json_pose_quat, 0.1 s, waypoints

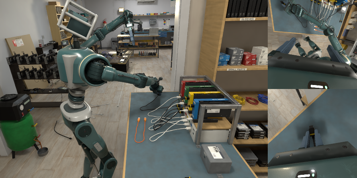R 690 -34 851, 56 25 -79, 41 -91 0, 17. L 453 10 1329, -9 -43 -90, -59 -71 40, 110. Base. Camera -287 -1109 1514, 51 77 -39, 83 -56 -3
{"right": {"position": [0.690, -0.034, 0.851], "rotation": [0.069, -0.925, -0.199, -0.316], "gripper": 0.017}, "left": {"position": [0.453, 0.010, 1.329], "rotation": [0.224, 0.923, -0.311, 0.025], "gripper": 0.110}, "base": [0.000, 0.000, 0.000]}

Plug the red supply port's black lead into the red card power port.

{"right": {"position": [0.690, -0.034, 0.924], "rotation": [0.052, -0.936, -0.132, -0.321], "gripper": 0.000}, "left": {"rotation": [0.224, 0.923, -0.311, 0.024]}}
